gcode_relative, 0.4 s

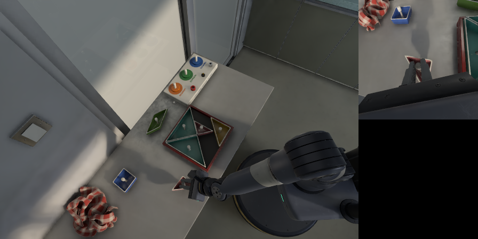R 598 9 82, 69 -21 -69, -27 -96 2, 15. Base. Camera 515 139 1006, 8 -43 -90, -99 5 -11

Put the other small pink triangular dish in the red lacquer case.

G91 G1 X-26.2 Y-34.8 Z24.0 A1.5 B3.9 C12.1 S0.0
